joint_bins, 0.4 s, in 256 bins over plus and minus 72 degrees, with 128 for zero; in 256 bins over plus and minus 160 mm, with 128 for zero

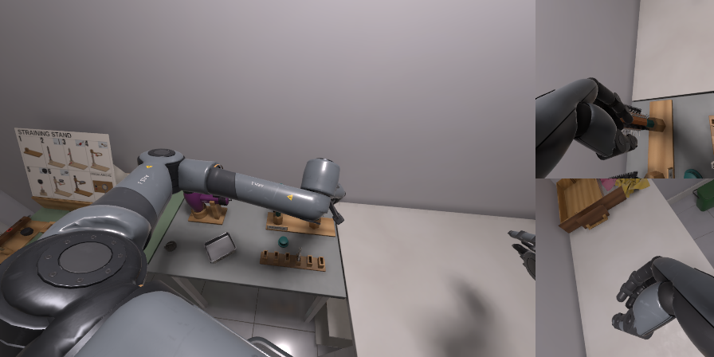R joints 4 43 1 123 22 -89 145, 576 -396 341, 79 31 -54, -8 -81 -59, 17, tips 17 30 124, 25 64 124, 6 63 124, -13 40 66. L joints 56 51 -70 122 35 -77 49, 531 49 269, 7 26 -96, -85 52 8, 17, tips 16 -30 124, 25 -64 125, 6 -63 125, -13 -40 67. Torso joints 799. Base. Camera 123 36 757, 64 32 -70, 44 -90 0

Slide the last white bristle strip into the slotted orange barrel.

128 128 128 128 128 128 128 46 128 128 128 128 128 128 128 128 128 128 128 128 114 150 125 135 150 179 86 45 128 128 128 128 128 128 128 128 128 128 128 128 128 128 128 128
